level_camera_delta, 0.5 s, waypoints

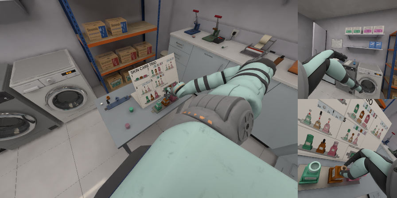R 136 570 478, -15 99 -1, -5 0 100, 6, tips 13 25 105, 13 51 105, 6 37 57. L -517 186 -223, -9 46 88, 91 40 -12, 81, tips 13 10 103, 18 -89 104, 3 -89 105. Base. Head -49 51. Camera 657, 0 78 63, 100 -1 0

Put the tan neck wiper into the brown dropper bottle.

R497501501500500501494t501506499i501494499m500500500 B500500500 E500500
